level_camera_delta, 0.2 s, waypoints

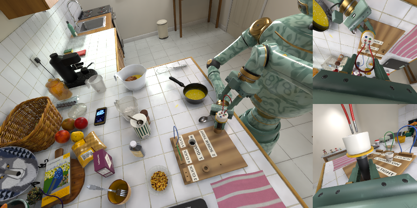R 216 660 383, -38 0 -93, -93 0 38, 23. L 220 493 399, -43 90 -12, 28 0 -96, 50. Base. Camera 736, -12 75 65, 99 16 0

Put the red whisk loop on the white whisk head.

R500500500500500500477 L499504500500500500490 B500500500
